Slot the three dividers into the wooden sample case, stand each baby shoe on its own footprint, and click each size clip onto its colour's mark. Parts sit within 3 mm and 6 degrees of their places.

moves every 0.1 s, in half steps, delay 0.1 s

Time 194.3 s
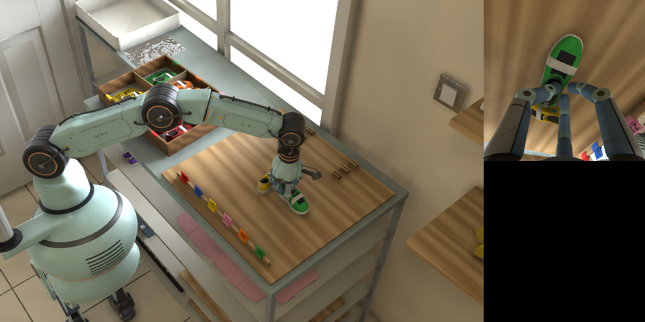C545 R537819530500600500416500446012t500486647i512507646m488507647e452743539

hold
Rt500506500i496498500m504497500
hold
Rt500506499m504497500
Rt500500499m505497499
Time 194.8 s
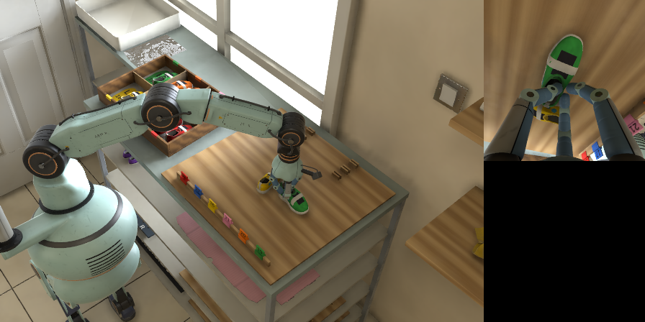C545 R537818530500600500416500446007t500489648i510506647m490506647e452743539

R500502500i500500499m506496499
Rt500502499i499499500m504497499
Rt500507497i495497497m505496496
Rt500511495i490494495m509494493
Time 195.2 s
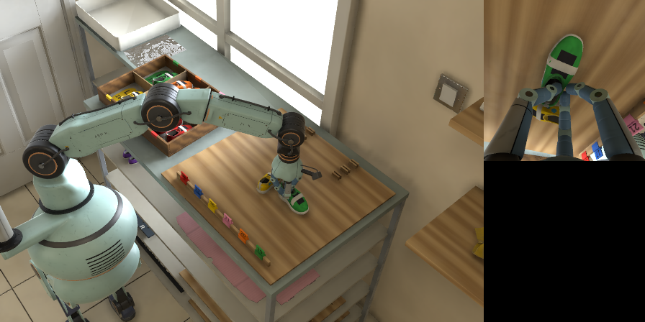C545 R537819530500600500416500446005t500488647i509506647m493505648e452743539

Rt500513494i488493493m512492491
Rm511492492
R500494500m510492493
R500482500i490492494
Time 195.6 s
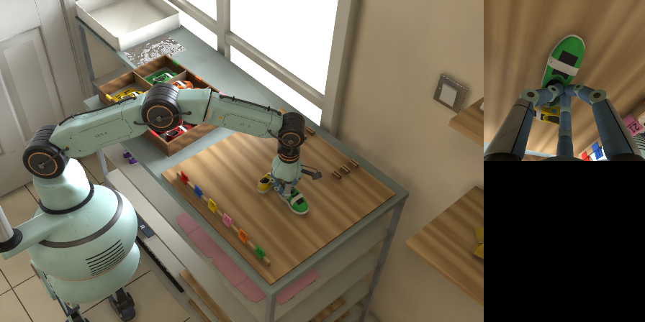C545 R537819530500600500416500446002t500490647i507505646m495505646e452743539

R500464500
R500446500
R500442500
R500454500
